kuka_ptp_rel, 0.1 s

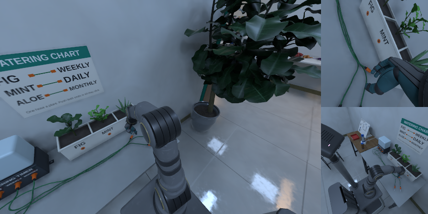R joints 12 11 2 115 9 34 -40, 455 -49 107, -24 -21 -95, 89 34 -30, 28, tips 13 19 104, 18 60 105, 3 60 105. Torso joints 525. Base. Camera 4 103 688, 59 -50 -63, -65 -76 0

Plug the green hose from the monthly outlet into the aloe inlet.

PTP_REL {A1 5.34, A2 2.37, A3 4.62, A4 -0.14, A5 8.36, A6 -2.68, A7 -11.09}
